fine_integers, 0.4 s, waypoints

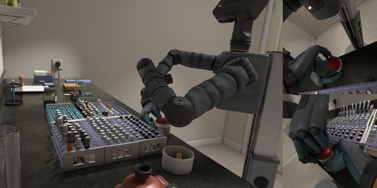R 307 123 19, -74 33 -59, 41 91 1, 36, tips 15 12 124, 15 81 125, 6 45 62, -10 41 56, -22 41 51. L 297 126 70, 1 -1 -100, 57 82 0, 39, tips 18 -19 124, 24 -72 125, 6 -73 123, -10 -40 63, -21 -39 57. Camera 153 969 332, 27 -94 -20, -95 -29 8
30735,12314,1864,-4587,-21641,-2418,3626,1498,1168,12448,1479,8110,12527,630,4478,6243,-1008,4143,5644,-2165,4142,5118,29680,12573,7001,9290,29893,-125,3859,1818,-1927,12438,2365,-7243,12501,552,-7329,12283,-979,-4017,6277,-2092,-3915,5686

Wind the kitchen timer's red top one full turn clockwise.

30737,12310,1864,-4575,-21644,-2418,2110,1612,3465,12118,1715,5822,12133,630,4480,6233,-994,4300,5575,-2149,4207,5043,29620,12733,5962,21305,23044,87,2393,1541,-2672,12346,2341,-6935,12452,593,-7194,12441,-977,-4124,5979,-2095,-4072,5390
